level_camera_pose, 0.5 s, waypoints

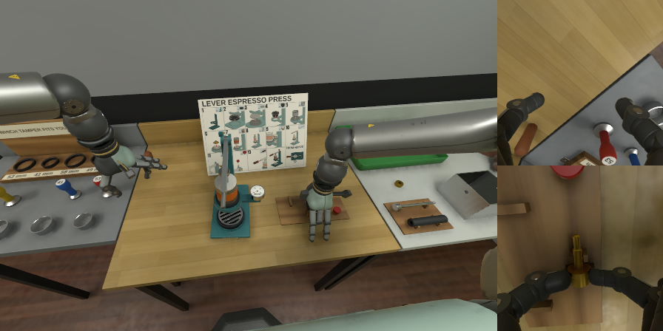R 214 617 335, 0 100 -1, 9 -1 -100, 15, tips 0 -18 129, 23 90 139, 0 15 131, -23 89 139. L -362 494 371, -1 100 3, -69 1 -73, 74, tips 0 47 145, 23 -102 129, 0 -45 146, -23 -101 131. Base. Camera 642, 0 74 67, 100 0 0
R553654334500600499509499400015t500500500i500500500m500500500r500500500 L409624343499600503431501427074t500500500i500500500m500500500r500500500 B500500500

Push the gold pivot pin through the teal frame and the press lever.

R552640333500600498485498401001t500506497i500493504m500490495r500490505 L409624343498600503431501427075i500500499m500499500r500498499
